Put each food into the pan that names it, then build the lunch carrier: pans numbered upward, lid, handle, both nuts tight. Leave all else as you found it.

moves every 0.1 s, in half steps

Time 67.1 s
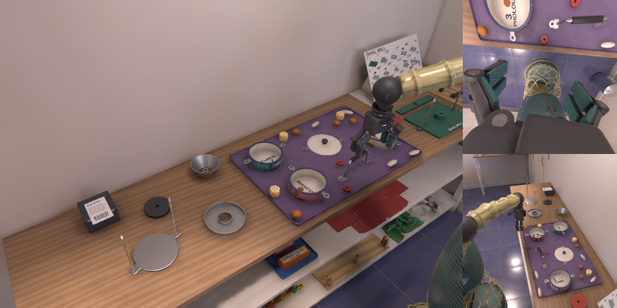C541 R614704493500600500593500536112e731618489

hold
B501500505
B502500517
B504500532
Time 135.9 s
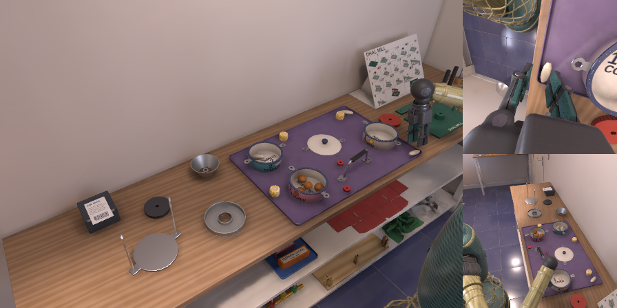C541 R695749561511597477457526587038e802721550

hold
hold
hold
hold
R500514500502498501500
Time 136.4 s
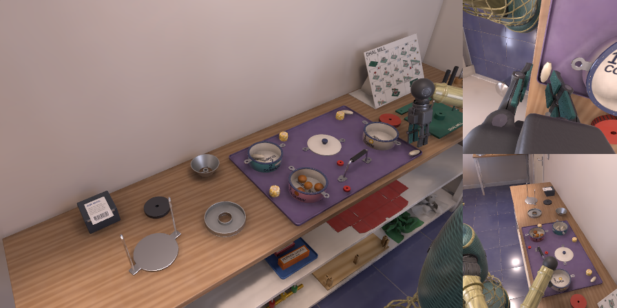C541 R695750561511597477457525587038e802721550

R501530503506494502500
R501546503506492502500
R501554503505494504500
R500546500
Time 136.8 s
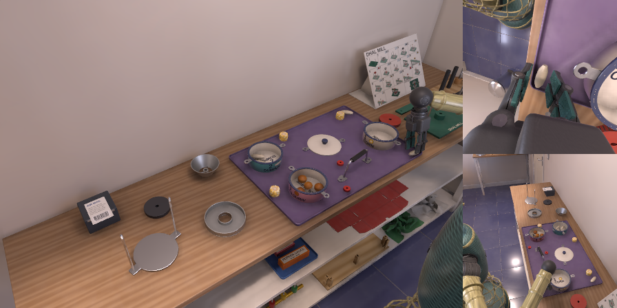C541 R695760562510598481453521586038e804724549

R500532500502498501500
R498516499
hold
R501498498
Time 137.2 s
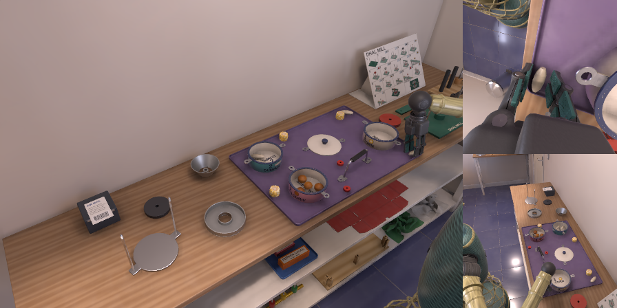C541 R695763562510598482452521585038e805726549

R501498498500500500482
hold
hold
hold
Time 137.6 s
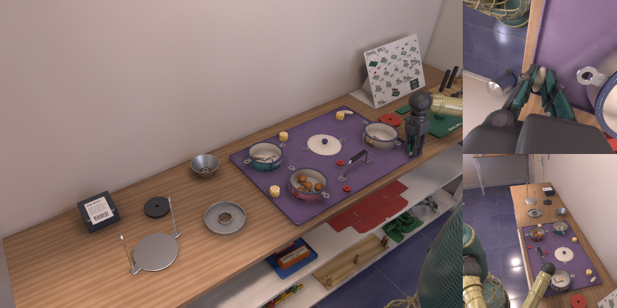C541 R695763562510598482452521585021e805726548

hold
hold
R500480500
R498458499
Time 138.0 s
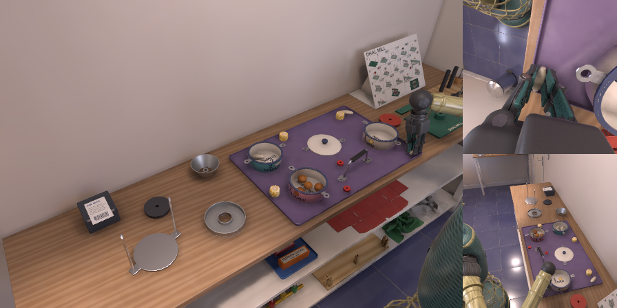C541 R695760562510598482452521585020e805725549

R492430499
R482410498
R453410496502500501500
R422426494504498501500e432418535
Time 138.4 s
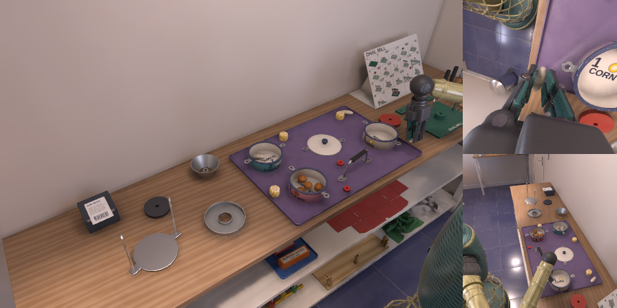C541 R688743561509598483452520585020e799716552

R395454491504498501500
R381484490504498501500
R376500490503496503500
R376502490505496504500
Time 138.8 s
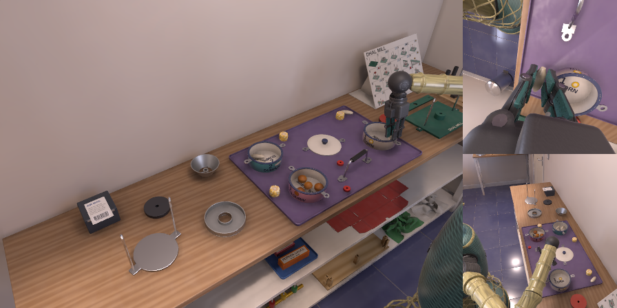C541 R662739560509599486450517585020e779696560

R377504488505498504500e391440527
R377504488505498504500e392450523
R376504490504498506500e388454518
R374504491504498506500e385458513
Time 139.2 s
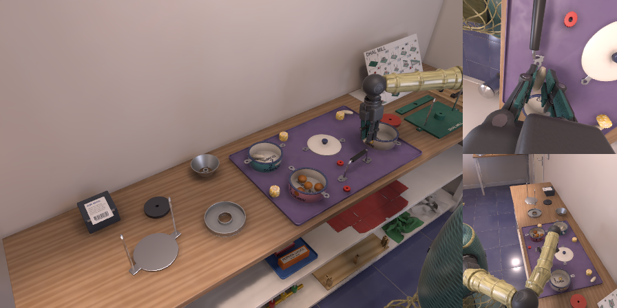C541 R635739557508599489448513584020e754684565

R376504490505496504500e382464509
R376504490505496504500e380470504
R376504492504498506500e384474499
R376504492504498506500e385482495
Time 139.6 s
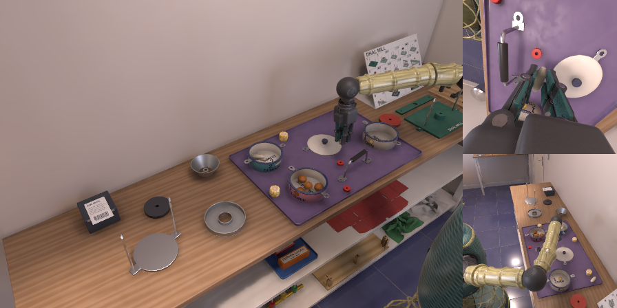C541 R608740556506599492446510583020e727677566

R376502492505498504500e384486491
R378504491505496504500e385488485
R376504490504496506500e386494481
R377504493504498506500e387500477
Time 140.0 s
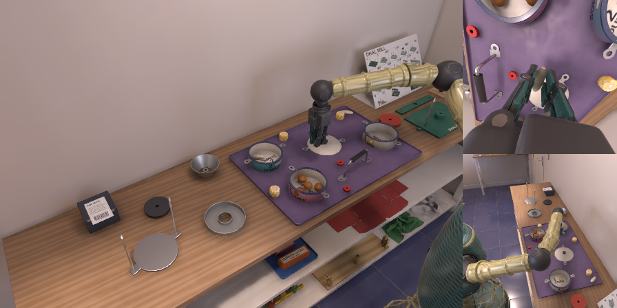C541 R584740554504600494443507582020e701674563

R377504495505498504500e387504473
R376504492507496505500e386506468
R376502490e390510463
R380504492505498504500e389516459
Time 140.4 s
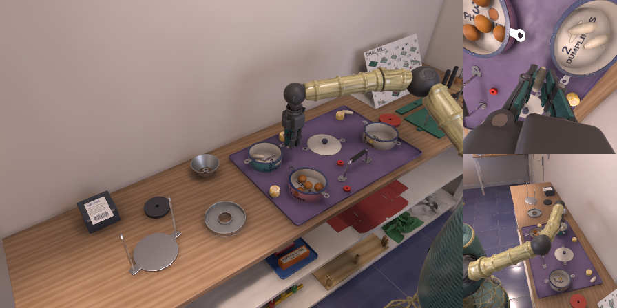C541 R553740551502600497441504581020e675676556

R389512495505498504500e400520458
R404516496505498504500e414522461
R437522499505498504500e445522476
R468524501
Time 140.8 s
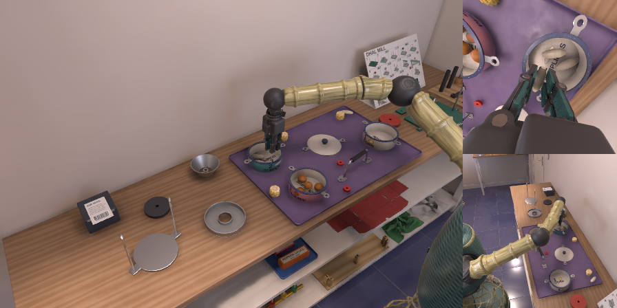C541 R536745550501600500440501580020e656681548

R490516505
R499504504
hold
R500500500
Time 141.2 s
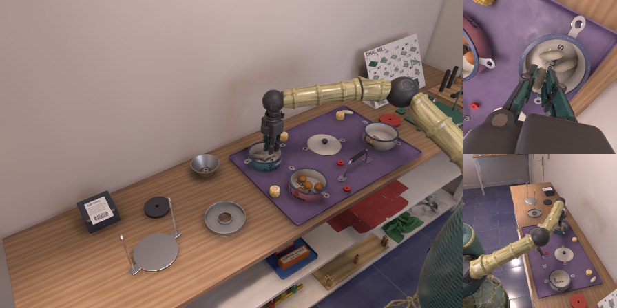C541 R535746550500600500440500580020e654682548

hold
hold
hold
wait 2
R500514500
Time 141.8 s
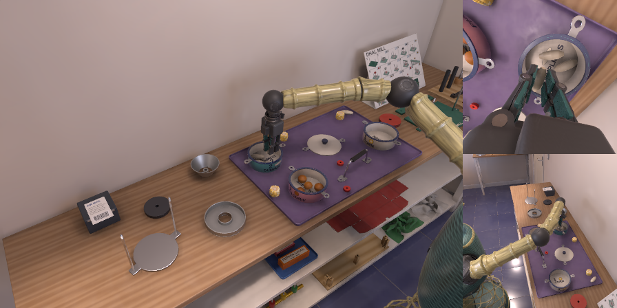C541 R535746550500600500440500580020e654682548

R500532500
R500554500
R500564500e498530512
R501556498
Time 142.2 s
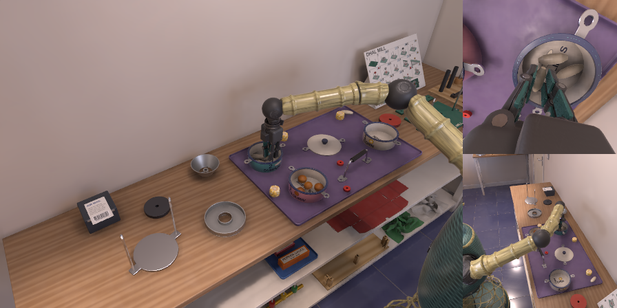C541 R535757551500600500440500580020e654686549

R500538500499500502508
R501518498
hold
hold
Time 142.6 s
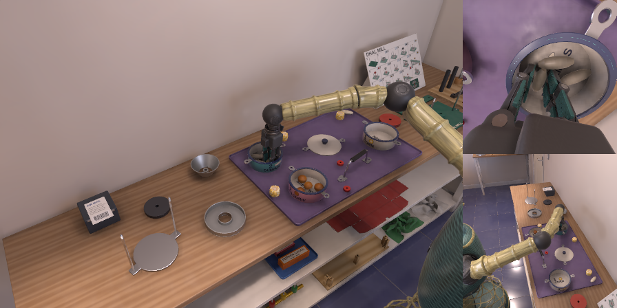C541 R535762551500600500440500580028e654688551

hold
hold
R498482499
R498460499
R502432501e507472492
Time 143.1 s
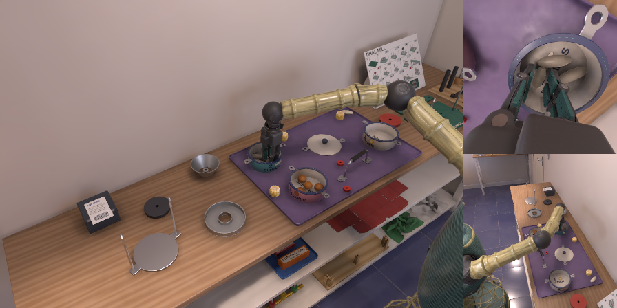C541 R535758551500600500440500580028e654686550

R507412505501502498500e510468491
R524406523501508498500e526464499
R545416541500514500505
R568448564498520499500
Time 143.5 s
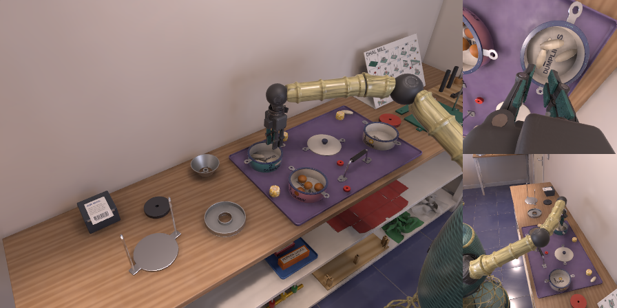C541 R540739555500600500445500583032e660678550

R583482578497526497500e575488535
R585506583499528497500e579502541
R588512582498526499500e582504539
R588510580498526499500e579504534
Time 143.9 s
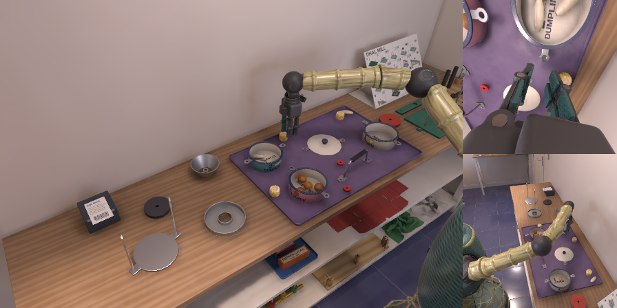C541 R559738573500600498462502593033e677677558

R587510579498526499500e576506531
R586512581498526499500e573508528
R588514582499528497500e572510523
R588512582499528497500e569512522
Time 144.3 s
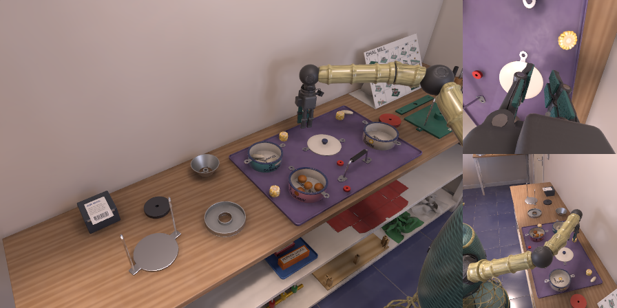C541 R578741591500600497482503598033e694679564

R586512581498526499500e567512520
R585510579498526499500e566512517
R587510579498528499500e563512514
R586510581498526499500e559516512
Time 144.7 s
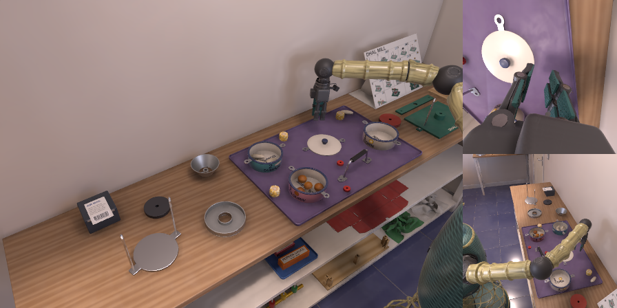C541 R597744609499600495503505600033e709682568

R586512581498526499500e555518511
R587514579498526499500e554518510
R587512579498526499500e550518509
R587512579498526499500e544518507
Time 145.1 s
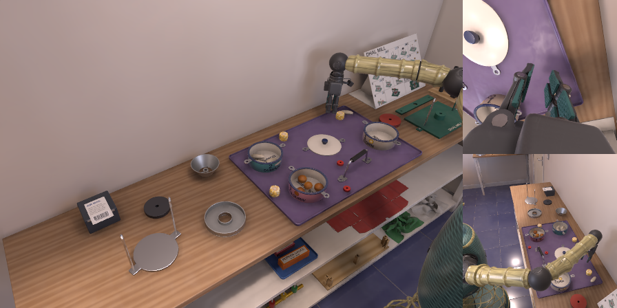C541 R617746626498600493522507597033e721686570

R586512581500528500500e540516506
R577510572500524500500e534516506
R567506562500520500500e526516505
R550506545501516498500
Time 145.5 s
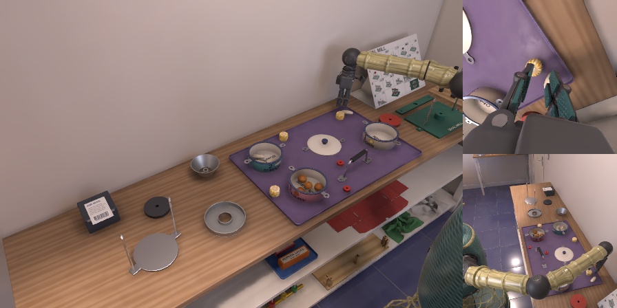C541 R634749643496600492540509591033e729690571

R532504528501510498500
R512498513500504500500
hold
hold
